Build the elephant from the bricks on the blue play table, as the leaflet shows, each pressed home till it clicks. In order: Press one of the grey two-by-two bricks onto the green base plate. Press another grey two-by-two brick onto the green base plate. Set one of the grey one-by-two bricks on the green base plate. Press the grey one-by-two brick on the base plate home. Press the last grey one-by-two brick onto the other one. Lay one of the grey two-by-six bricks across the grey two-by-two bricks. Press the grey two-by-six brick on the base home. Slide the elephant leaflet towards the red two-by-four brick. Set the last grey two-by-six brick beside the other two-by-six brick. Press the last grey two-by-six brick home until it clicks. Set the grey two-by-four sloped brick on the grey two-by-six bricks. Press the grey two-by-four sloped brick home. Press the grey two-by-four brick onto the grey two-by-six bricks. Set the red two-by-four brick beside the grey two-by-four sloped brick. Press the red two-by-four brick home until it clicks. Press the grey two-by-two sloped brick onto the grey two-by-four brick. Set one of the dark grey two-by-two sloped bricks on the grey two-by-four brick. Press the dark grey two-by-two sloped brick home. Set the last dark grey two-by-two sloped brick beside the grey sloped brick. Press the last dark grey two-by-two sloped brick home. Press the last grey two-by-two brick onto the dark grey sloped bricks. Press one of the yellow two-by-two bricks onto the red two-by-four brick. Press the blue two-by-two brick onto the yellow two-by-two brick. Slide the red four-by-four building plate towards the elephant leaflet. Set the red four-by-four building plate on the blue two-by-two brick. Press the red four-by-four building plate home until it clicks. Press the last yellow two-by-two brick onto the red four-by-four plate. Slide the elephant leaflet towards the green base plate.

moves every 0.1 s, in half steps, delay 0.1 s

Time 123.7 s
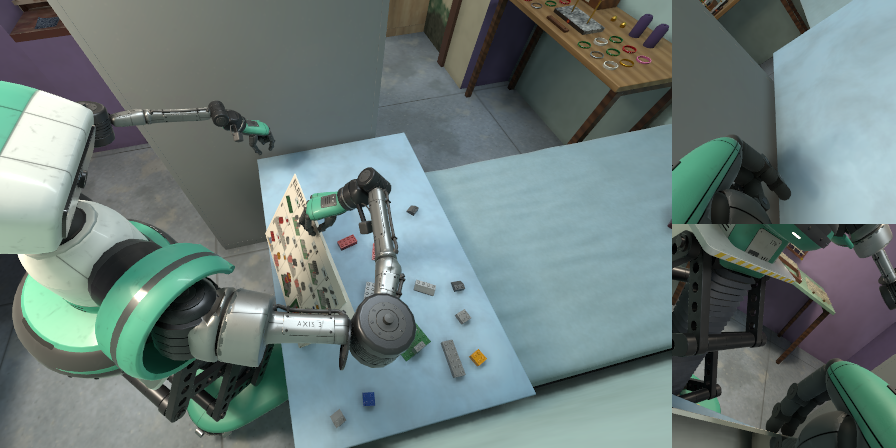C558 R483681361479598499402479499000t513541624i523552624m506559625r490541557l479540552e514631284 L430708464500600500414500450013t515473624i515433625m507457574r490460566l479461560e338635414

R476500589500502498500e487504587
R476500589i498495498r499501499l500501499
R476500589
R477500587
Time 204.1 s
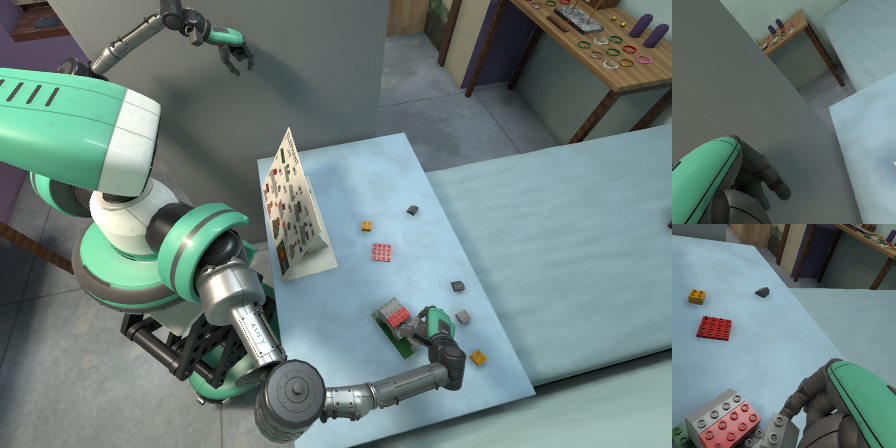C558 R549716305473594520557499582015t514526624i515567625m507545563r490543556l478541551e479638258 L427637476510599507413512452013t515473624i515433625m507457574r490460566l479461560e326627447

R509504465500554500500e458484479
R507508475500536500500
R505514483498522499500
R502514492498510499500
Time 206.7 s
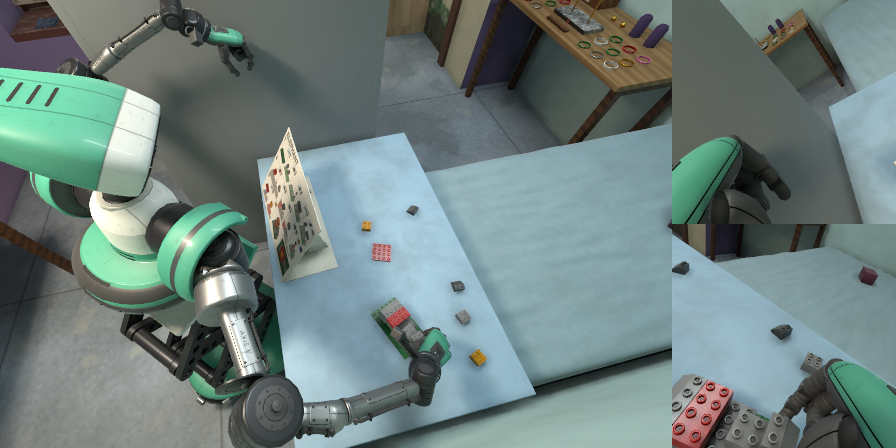C558 R551726299482594530584498555015t514526624i515567625m507545563r490543556l478541551e470640253 L427638476510599507413512452013t515473624i515433625m507457574r490460566l479461560e326627447

R501518498500500500500
hold
R500514500
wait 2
R500508500500500500500t500511498i502489498
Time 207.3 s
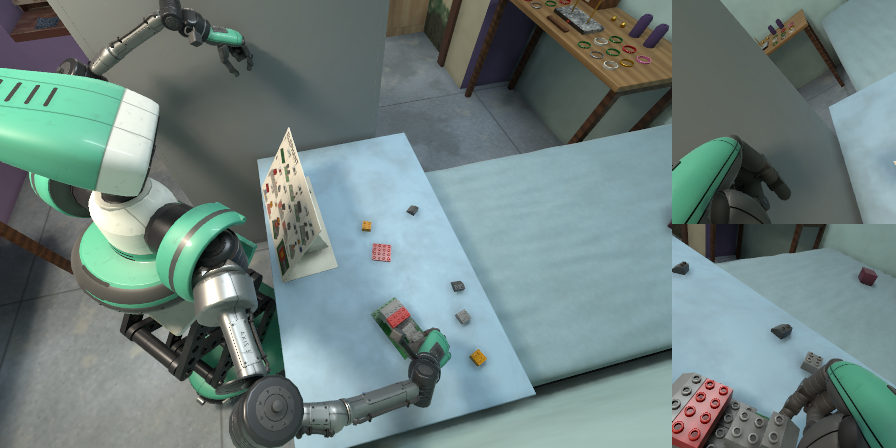C558 R551727299482594531584498555015t515526624i515567625m507545563r490543556l478541551e471642253 L427638476510599507413512452013t515473624i515433625m507457574r490460566l479461560e326627447

R500504500t500501500i500500501
R500502500t500499500i500501500
R500502500t500499500i500501500
Rt500498500i500502499
R500494500t500498500i500502500
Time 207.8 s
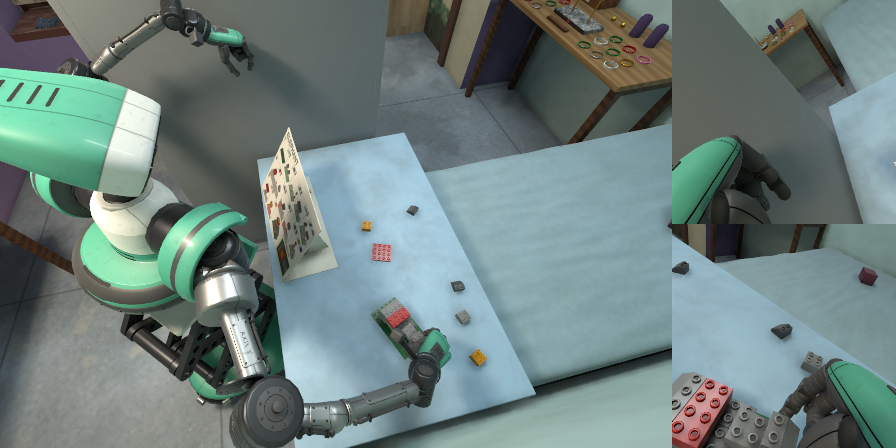C558 R551727299482594531584498555018t515524624i515569625m507545563r490543556l478541551e470641253 L427638476510599507413512452013t515473624i515433625m507457574r490460566l479461560e326627447

R500476500t500491500i500509500m500499504r500499504l500499502
R506458502t500486500i500514500m500500506r500499503l501498505
R526444511493506496500t500488500m500500506r500498507l500499504
R553442526486512492500i500507500m499500506r500499504
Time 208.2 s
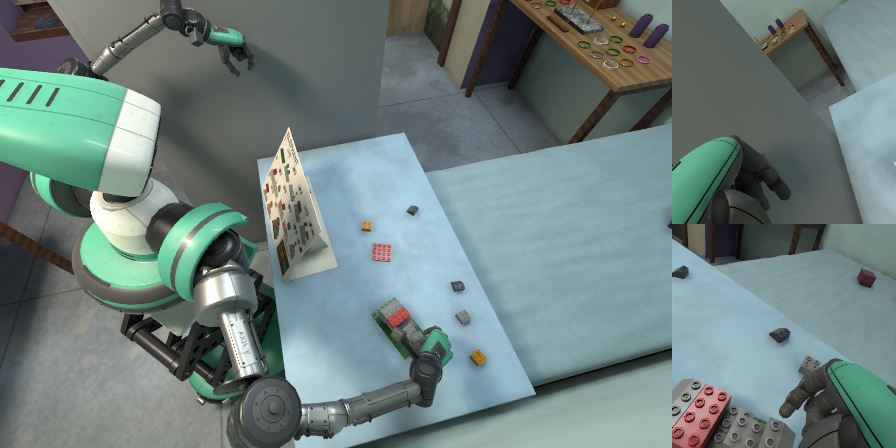C558 R552722299483594531584498555029t515516624i515577625m507544566r490542558l478540553e469639253 L427637476510599507413512452013t515473624i515433625m507457574r490460566l479461560e326627447

R580458543478516488500m499499505l500500502
R593482557474518487500r500500502
R584504567476518488500m500500502r500500502
R564518570478518488500r500500502l500500502e578466574
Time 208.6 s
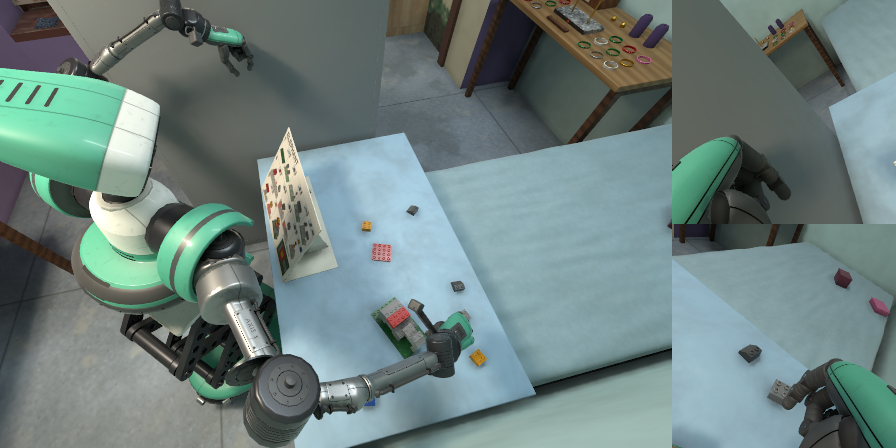C558 R566714305492598519589499546039t515509624i515584625m506543573r490541563l478540556e480628260 L427637476510599507413512452013t515473624i515433625m507457574r490460566l479461560e326627447

R552524569478516490500m500500501r500500502e568484571
R543528571480516491500r500500502
R539534572480516491500l501500501
R542538577477516492500
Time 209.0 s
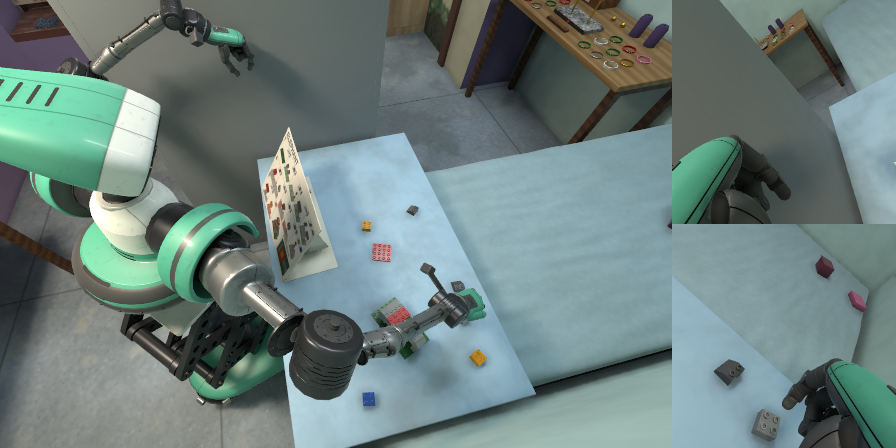C558 R579718319499600504593500536040t515509624i515584625m506543574r490541565l478540558e495624274 L427637476510599507413512452013t515473624i515433625m507457574r490460566l479461560e326627447

R550542585473518491500
R553544590471520491500l500499501
R549542583473520491500
R536538567477516492500
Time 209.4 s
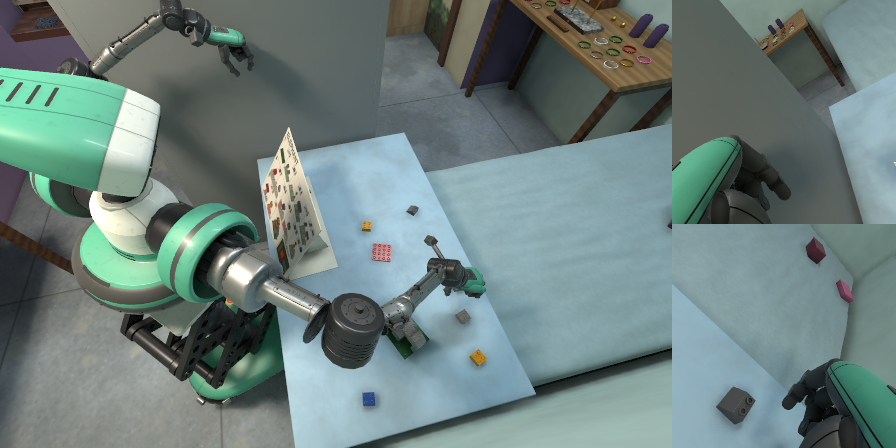C558 R588727336503599486597501524040t515509624i515584625m506543574r490541566l479539559e505642286 L427638476510599507413512452013t515473624i515433625m507457574r490460566l479461560e326627447

R522534543485510496500
R510526523490506497500
R506512508
hold
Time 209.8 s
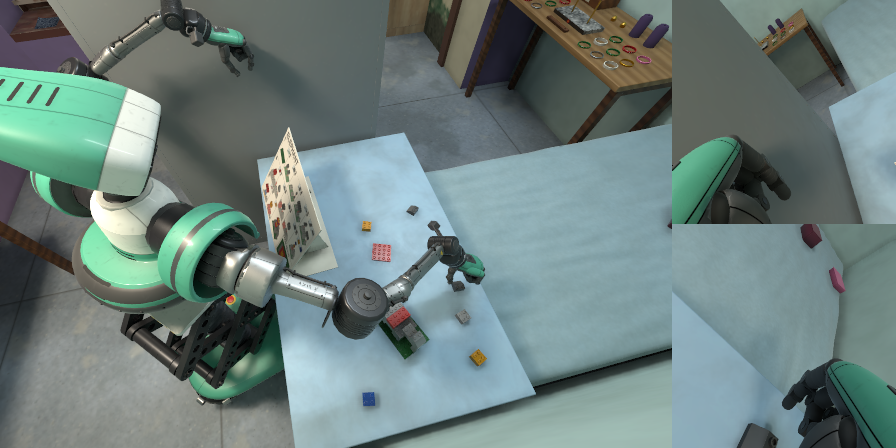C558 R594733345503597476599501516040t515509624i515584625m506543574r490541566l478539560e508657299 L427638476510599507413512452013t515473624i515433625m507457574r490460566l479461560e326627447

hold
hold
R494514498t500505500i500495500
R488528499
R490534499t500505500i500495500
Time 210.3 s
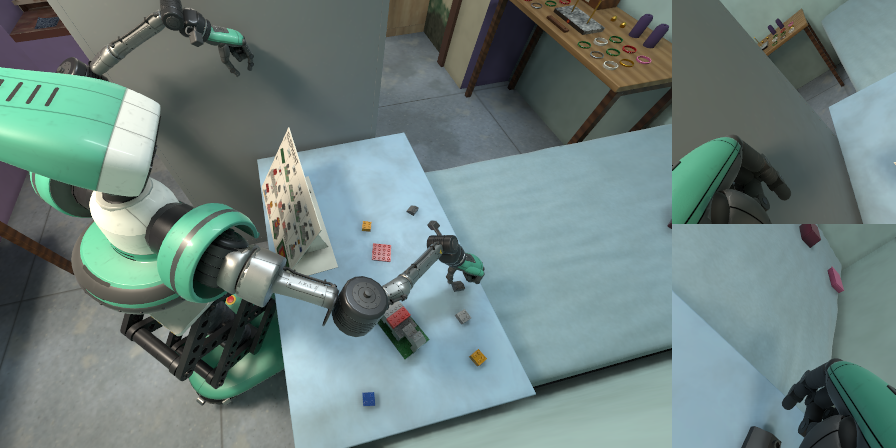C558 R594735346504597475599500516039t515509624i515584625m506543574r490541566l478539560e508658300 L427638476510599507413512452013t515473624i515433625m507457574r490460566l479461560e326627447

R496528499t500504500i500495500
R500518500t500504500i500495500
R500510500t500504500
R500504500t501500500i500499500
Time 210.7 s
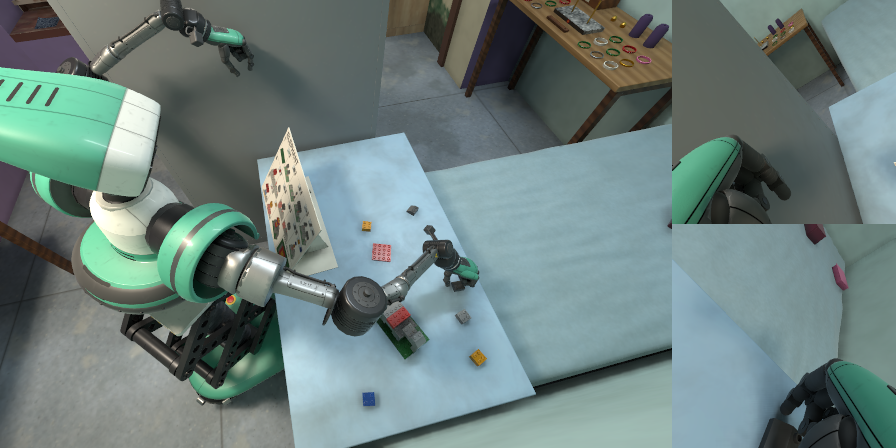C558 R593741345504597474599500516030t515515624i515577625m506543574r490541566l478539560e508661301 L427638476510599507413512452013t515473624i515433625m507457574r490460566l479461560e326627447

Rt501507500i501492499m500500499r500500499l501501499
Rt501514498i502484497m500500497r500500497l501500497
Rt501519496i502480495l501500497
Rt500496501i499506501m500500501r500499501l500500501
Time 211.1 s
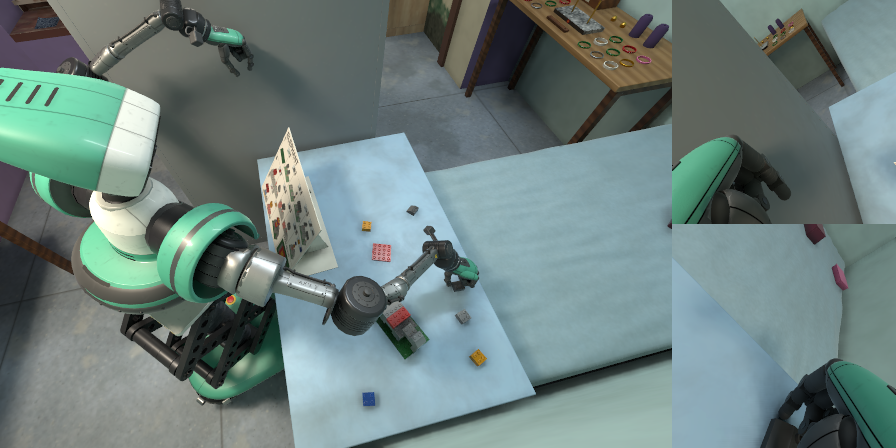C558 R593742345504597474599500516019t515522624i516569624m506543573r490541565l479539559e508661301 L427638476510599507413512452013t515473624i515433625m507457574r490460566l479461560e326627447

Rt500493501i499510502r500500502l500500502
Rt500501500i500500501
Rt501511498i501490498m500500498r500501498l500501498
R500502500500502500500t501520496i502481495m500500497r500500497l501500497
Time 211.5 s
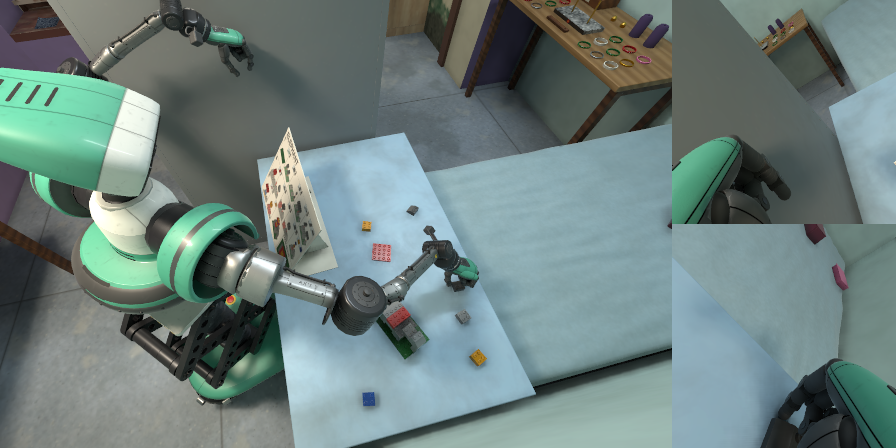C558 R593741345504597475599500516023t515520624i515572625m506543574r490540565l479539559e508661301 L427638476510599507413512452013t515473624i515433625m507457574r490460566l479461560e326627447

Rt501517496i502483495m500500497l501500497
Rt501513497i502486496m500500497r500500497l501500498
Rt501515496i502484495m500500497r500500497l500500498
Ri502484496m500500497l500500498
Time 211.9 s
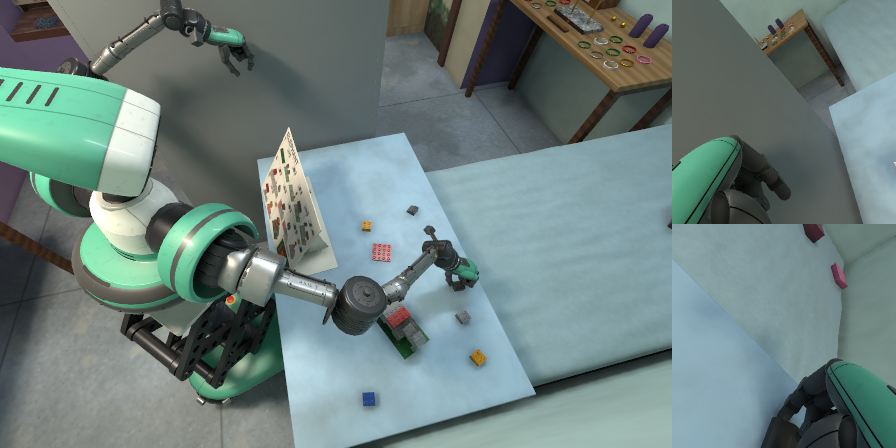C558 R593742345504597474599500515014t515526624i516568625m506543570r490540562l479539556e508661301 L427638476510599507413512452013t515473624i515433625m507457574r490460566l479461560e326627447

Rt501516496i502483496m500500497r500500497l500500498
Rm500500497l500501498
hold
R501502498m500500497r499501498l500501498
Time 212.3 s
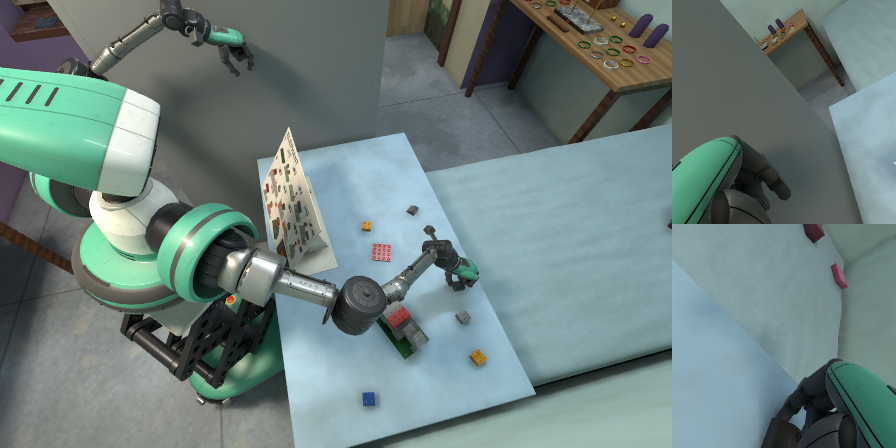C558 R593741346504597475599500515014t515526624i516567625m506543566r491540559l479540553e508661301 L427638476510599507413512452013t515473624i515433625m507457574r490460566l479461560e326627447

R501490498
R501468498
R492442492500488500500m500501499r500501499l500501499
R477426477500468500500
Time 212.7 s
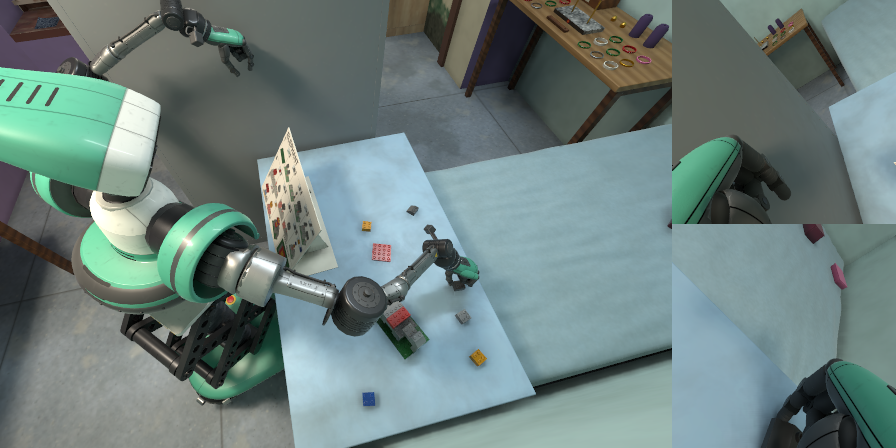C558 R593739345504597474599500515014t515526624i516567625m506543564r490541557l479541552e508660300 L427638476510599507413512452013t515473624i515433625m507457574r490460566l479461560e326627447

R460426465500448500500
R448430455500434500500m500501500r500501499
R442440452500432500500
R446450455499436502500
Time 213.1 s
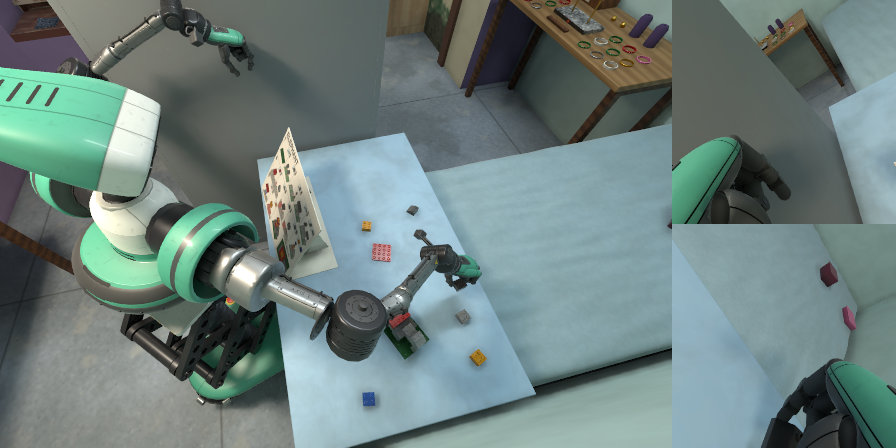C558 R586725340513596476589499545015t515526624i516567625m506544563r490542556l478542551e505640285 L427637476510599507413512452013t515473624i515433625m507457574r490460566l479461560e326627447

R450456460501442502500
R458462464502450501500e466430479
R465470466501458498500e463466466
R469476469500462500500
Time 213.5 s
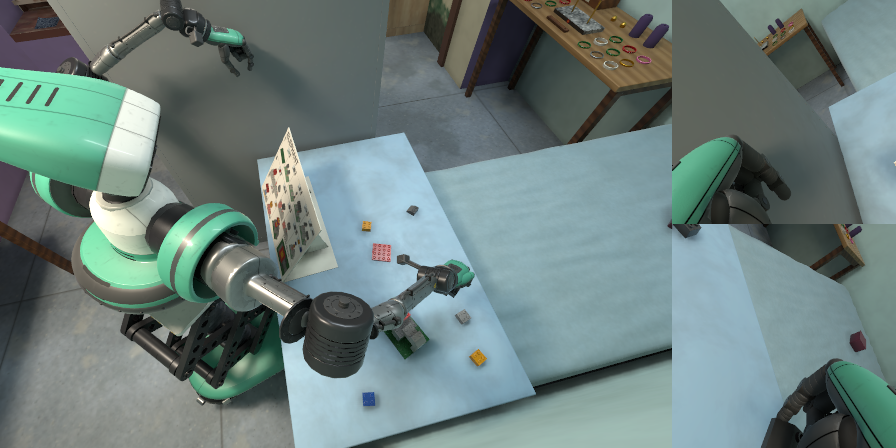C558 R575716332521596483563500577015t515526624i516567625m506545563r490543556l478542551e497620279 L427638476510599507413512452013t515473624i515433625m507457574r490460566l479461560e326627447

R469478469500464500500
R460482465500458500500
R451486456500450500500
R444490452499442502500
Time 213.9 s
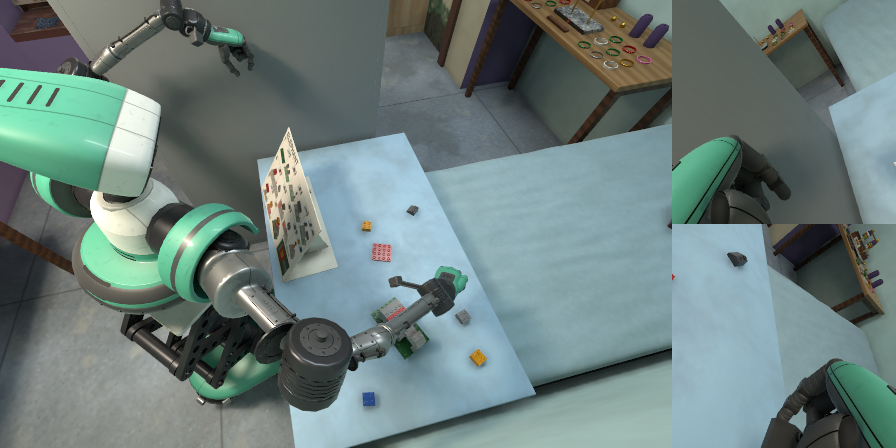C558 R569712325526596489541499591015t515526624i516567625m506545563r490543556l478542551e488623267 L427637476510599507413512452013t515473624i515433625m507457574r490460566l479461560e326627447

R436500444499434502500
R432510437500428500500
R430520434500424500500
R432526437499426502500
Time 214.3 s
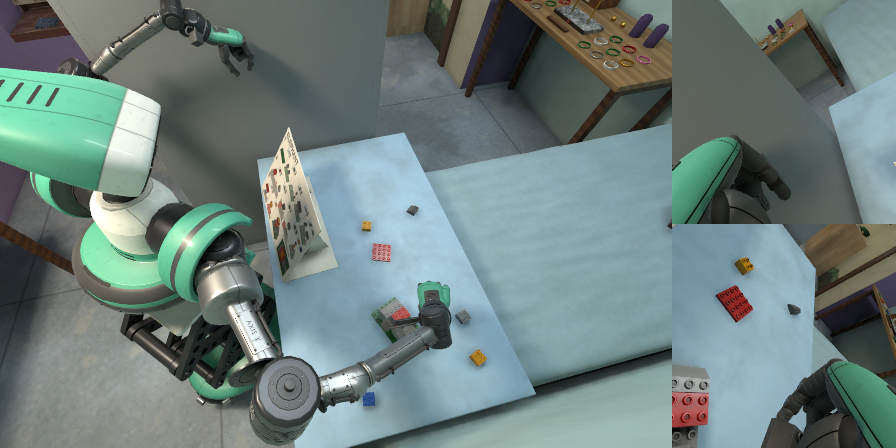C558 R557711317528596500504499600015t515526624i516567625m506545563r490543556l478542551e477633257 L427638476510599507413512452013t515473624i515433625m507457574r490460566l479461560e326627447

R441528441499434502500
R451528450499444502500
R466528464498462501500
R479526476498478501500
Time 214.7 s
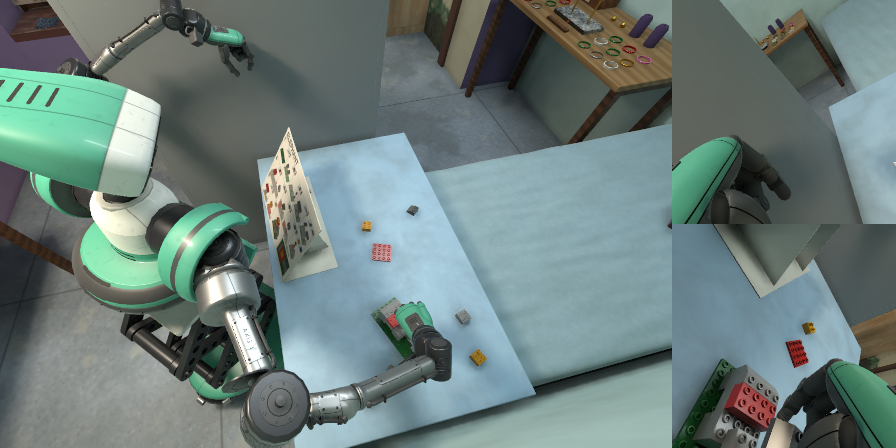C558 R543717305524596516452498588015t515526624i516567625m506545563r490543556l478542551e474639255 L427638476510599507413512452013t515473624i515433625m507457574r490460566l479461560e326627447

R490516489498490501500
hold
R501500498
hold
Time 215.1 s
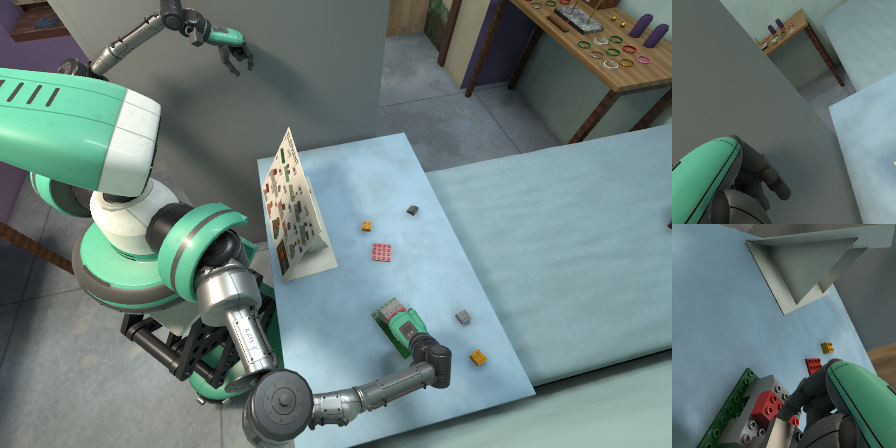C558 R540721302522596517444498583015t515526624i516567625m506545563r490543556l478542551e475640255 L427638476510599507413512452013t515473624i515433625m507457574r490460566l479461560e326627447

R501500498t503517496i502484495
R502506499
R503514497
R505518495
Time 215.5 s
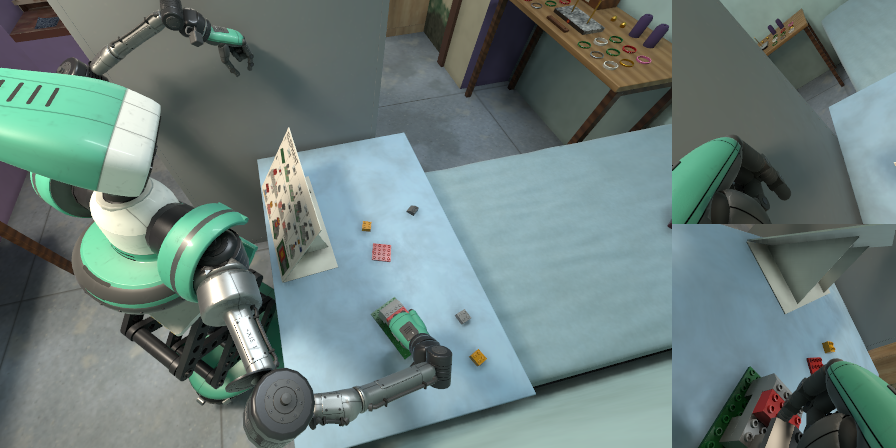C558 R540722302522596517444498583015t516526624i516567625m506545563r490543556l478542551e475640255 L427638476510599507413512452013t515473624i515433625m507457574r490460566l479461560e326627447

R505516495
R503512497
R500506500
R500504500t500516495
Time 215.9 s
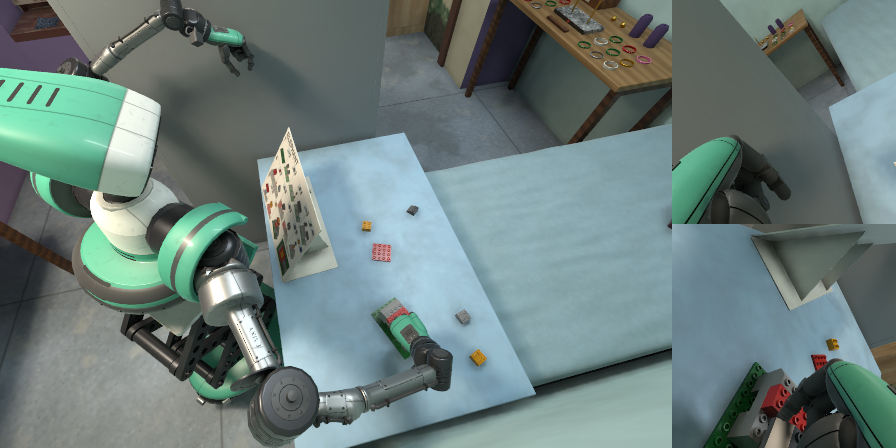C558 R541725301522596517444498583015t516526624i515567625m506545563r490543556l478542551e476641256 L427638476510599507413512452013t515473624i515433625m507457574r490460566l479461560e326627447

R500504500
R501504498
R502502501
hold
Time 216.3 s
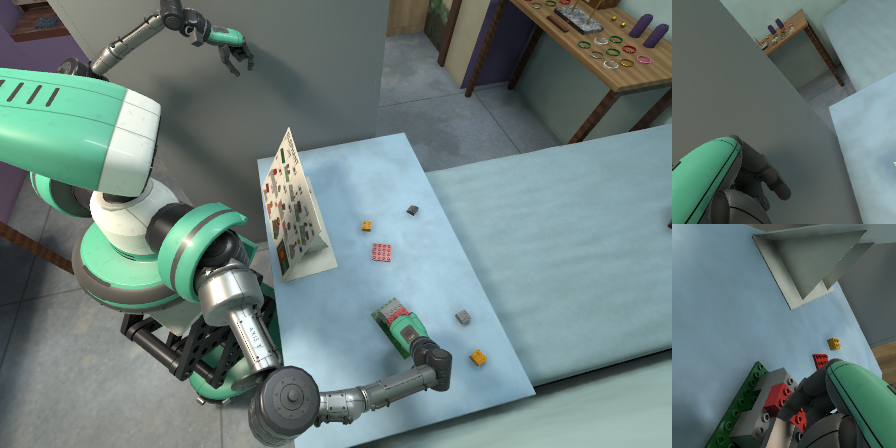C558 R541725301522596517444498583015t515526624i515567625m506545563r490543556l478542551e477641256 L427638476510599507413512452013t515473624i515433625m507457574r490460566l479461560e326627447

R503500503
hold
hold
hold
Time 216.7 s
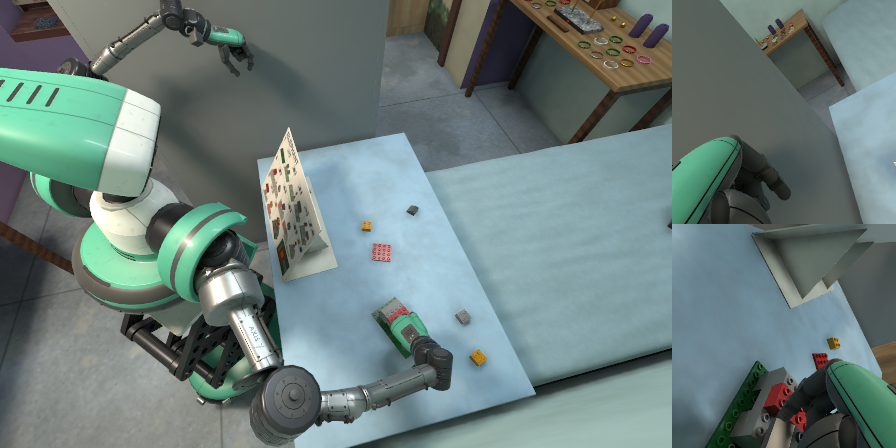C558 R542726301522596517444498583015t515526624i516567625m506545563r490543556l478542551e477641257 L427638476510599507413512452013t515473624i515433625m507457574r490460566l479461560e326627447

Rt501512497i501489497
Rt500503499i500497499
Rt500499500i500501500
Rt500499500i500501500
Rt500498500i500502500
R501498498t500498500i500502500
R501492498t500495500i500505500m500499502r500499502l500499501
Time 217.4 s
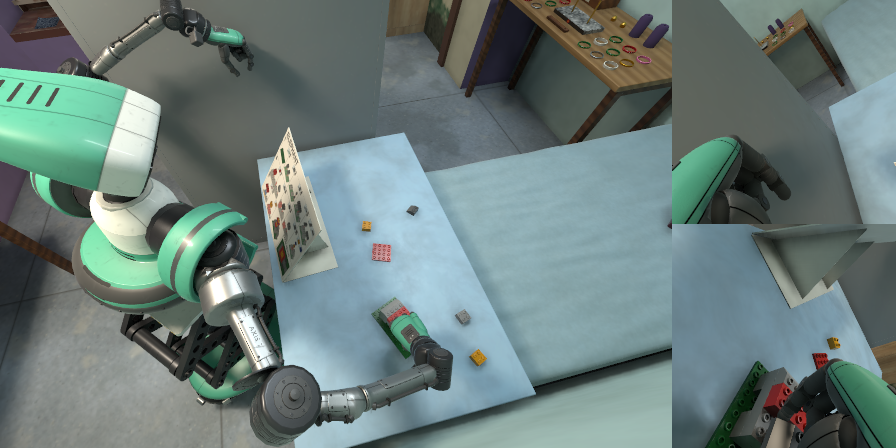C558 R542726301522596517444498583019t515523624i515569625m506545563r490543556l478542551e477641257 L427638476510599507413512452013t515473624i515433625m507457574r490460566l479461560e326627447

R500482500m500499506r500499504l500499504
R500466500l500499503
R499454502499500502500m500500506r500499506l501499505
R499466512494500509500i500501500m500500506l500500503
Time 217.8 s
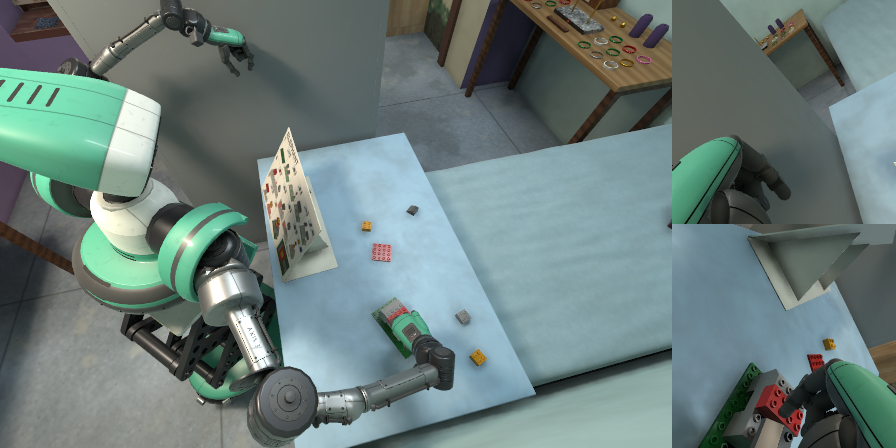C558 R542721301522596517444499583025t515519624i515574625m506544568r490541560l478540554e476640256 L427638476510599507413512452013t515473624i515433625m507457574r490460566l479461560e326627447

R500484525487500517500r500499505l500500503
R502496532482500522500r500500502l500500502
R504500534481500524500r500500502
R501502529484500521500m500500501
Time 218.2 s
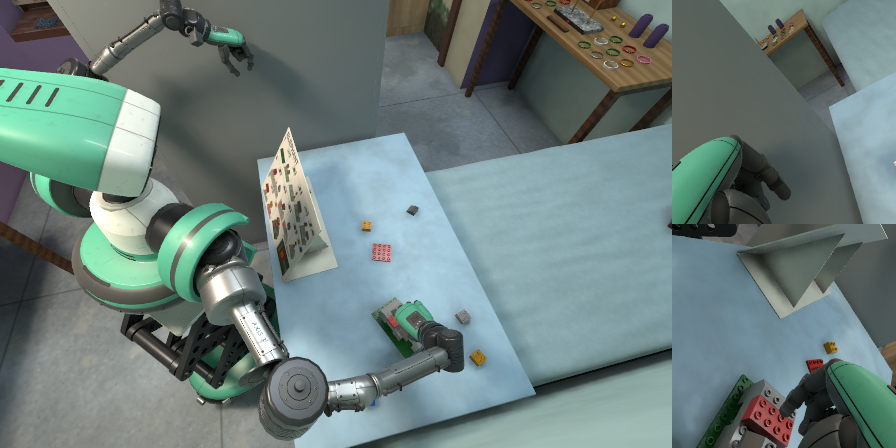C558 R541717306510599508444499583026t515519624i515575625m506544574r490540565l478540558e481638259 L427638476510599507413512452013t515473624i515433625m507457574r490460566l479461560e326627447

R500504523487500517500l501500501
R499504512
R498502506497500503500l500499501
Rl500499501
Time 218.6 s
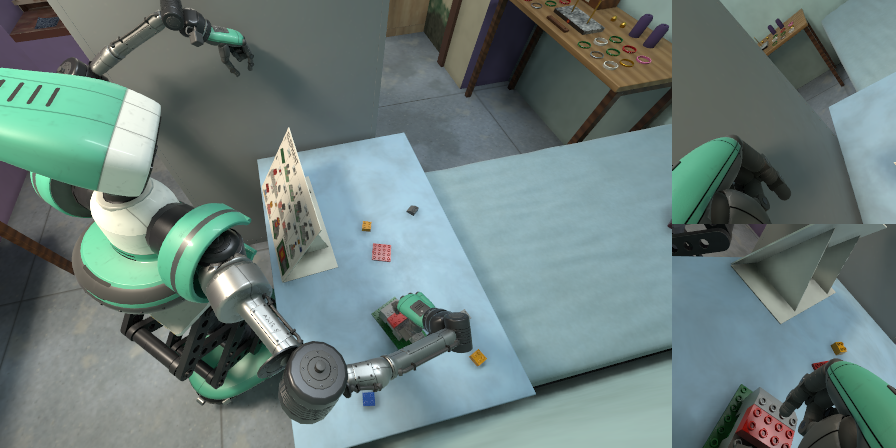C558 R541718309500600500444500583026t515519624i515575625m506544574r490540566l479540559e488638264 L427638476510599507413512452013t515473624i515433625m507457574r490460566l479461560e326627447

hold
R500500500
R498506499
R498512499
R498512499
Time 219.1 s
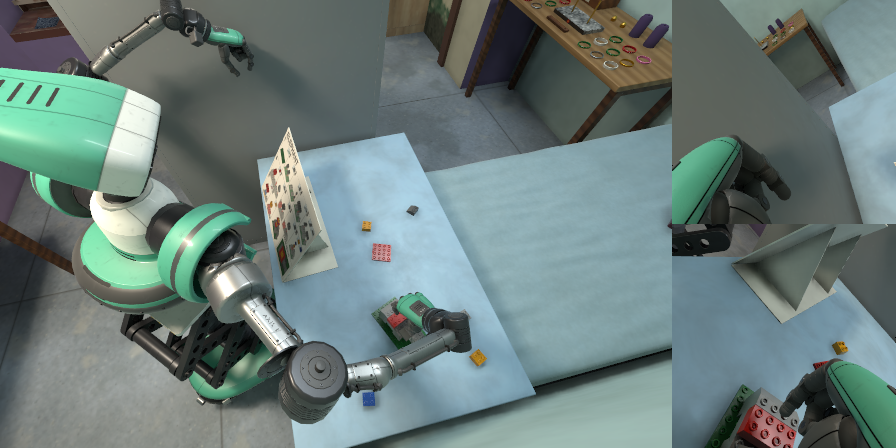C558 R541719309500600500444500583026t515519624i515575625m506544574r490540566l479539560e488638264 L427638476510599507413512452013t515473624i515433625m507457574r490460566l479461560e326627447

R500510500
R500510500
R500512500t500500501
R500512500
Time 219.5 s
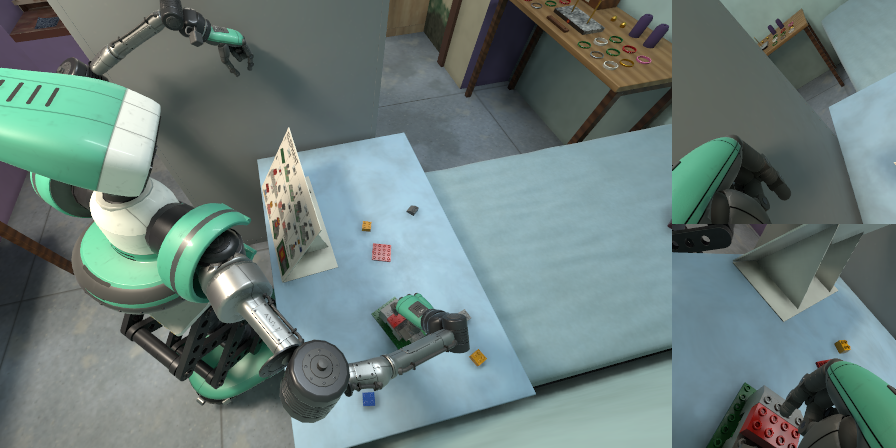C558 R541721309500600500444500583025t515519624i515575625m506544574r490540566l479539560e488638265 L427638476510599507413512452013t515473624i515433625m507457574r490460566l479461560e326627447

R500512500
hold
R501508498
R501496498
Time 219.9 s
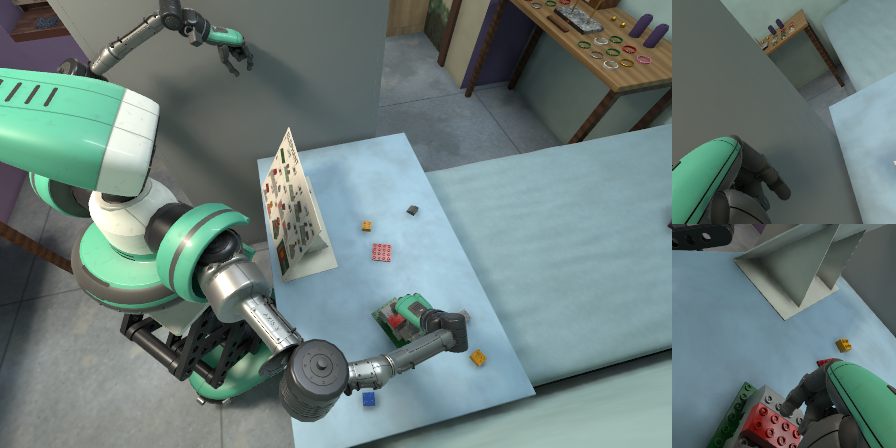C558 R541721310501600500444501583025t515519624i515575625m506544574r490540566l479539560e489638265 L427638476510599507413512452013t515473624i515433625m507457574r490460566l479461560e326627447

R501482498
R502472499
R503472495
R511484474
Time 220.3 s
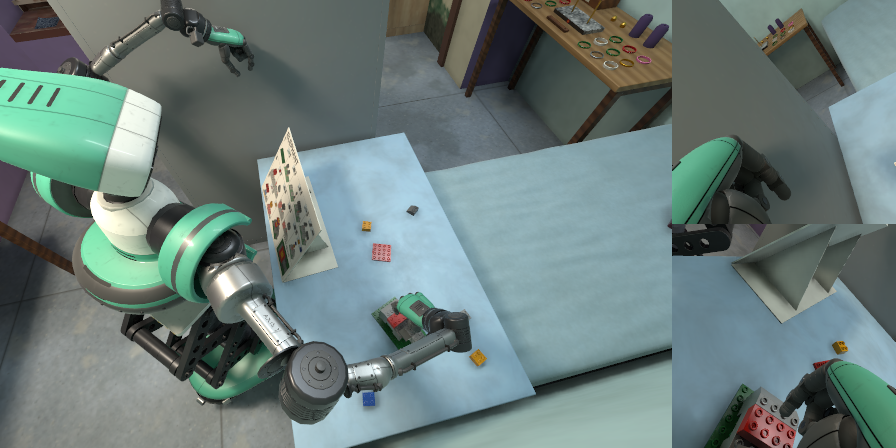C558 R541718309500600500444500583026t515519625i515575625m506544574r490540566l479539560e488638264 L427638476510599507413512452013t515473624i515433625m507457574r490460566l479461560e326627447

R518496455
R516502463
R508502484
hold
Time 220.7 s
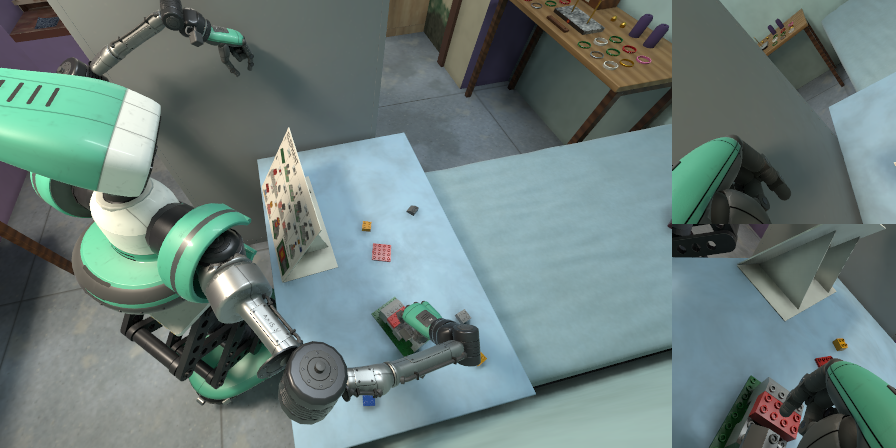C558 R544717303500600500444500583026t515519625i515575625m506544574r490540566l479539560e488638264 L427637476510599507413512452013t515473624i515433625m507457574r490460566l479461560e326627447

hold
R502494523501506498500t500497499i500503500
R506490549501514496500t500492499i500508500
R512486580502524494500t500491500i500509500
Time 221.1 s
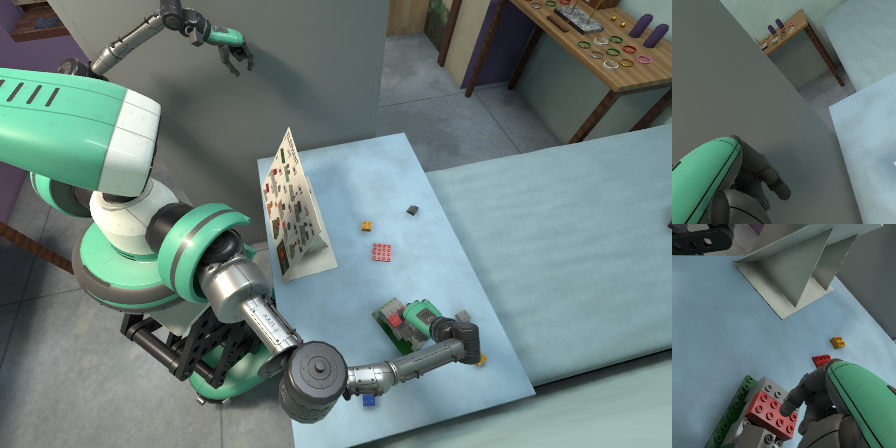C558 R544717304500600500445500584026t515518625i515575625m506544574r490540566l479539560e488638264 L427638476510599507413512452013t515473624i515433625m507457574r490460566l479461560e326627447

R515484601503530495500
R516480620504534493500
R517478626504538493500
R518476629504538491500
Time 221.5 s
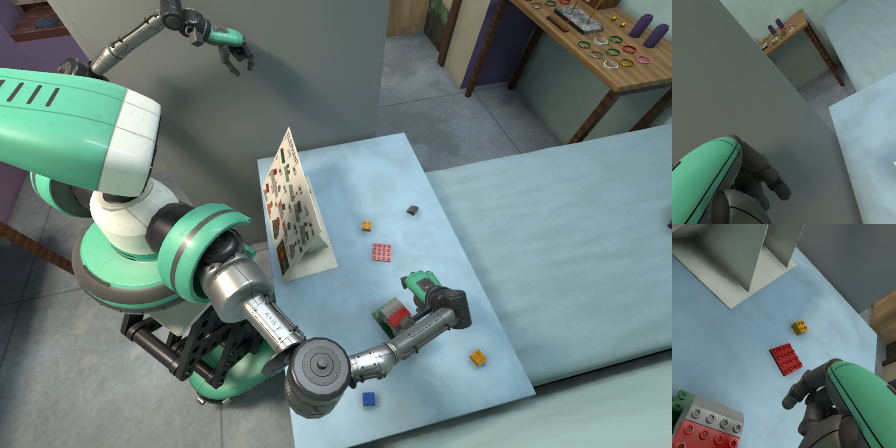C558 R548714323504600501462501593039t515510624i515584625m506544574r490540566l479539560e489637266 L427638476510599507413512452013t515473624i515433625m507457574r490460566l479461560e326627447

R518478629504538491500
R518484629503538490500
R520494631502540492500
R520508631501540490500
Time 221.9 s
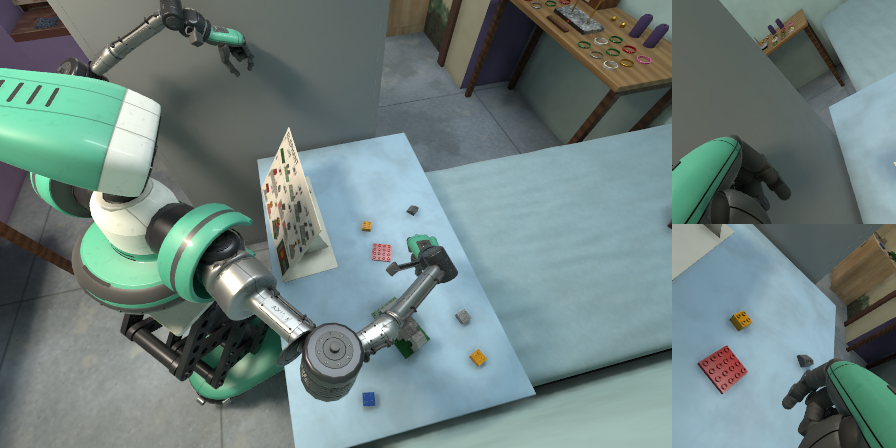C558 R552709353511599500492501600040t515509625i515584625m506544574r490540566l479539560e495637271 L427637476510599507413512452013t515473624i515433625m507457574r490460566l479461560e326627447

R518520631501538490500
R518532629501538490500
R519542625501538490500
R518548622499538489500
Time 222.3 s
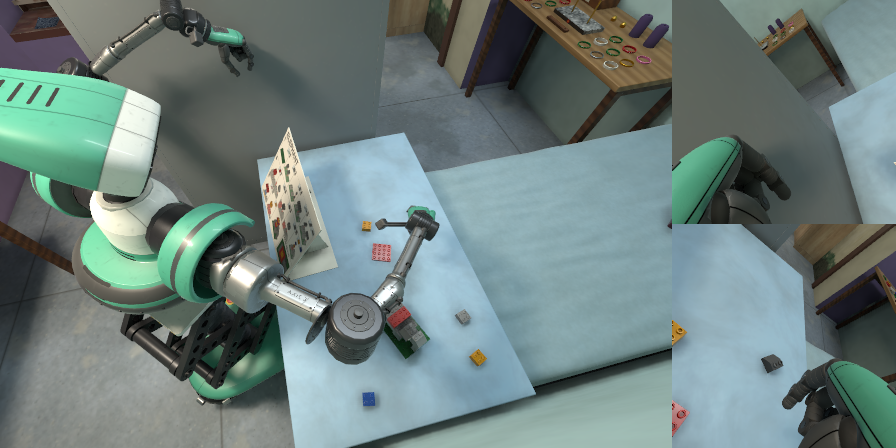C558 R557714379515599496519501598040t515509625i515584625m506544574r490540566l479539560e505641285 L427638476510599507413512452013t515473624i515433625m507457574r490460566l479461560e326627447

R518552622499538489500
R518552622499540489500e523544626
R518550620496540491500
R517544608496534491500
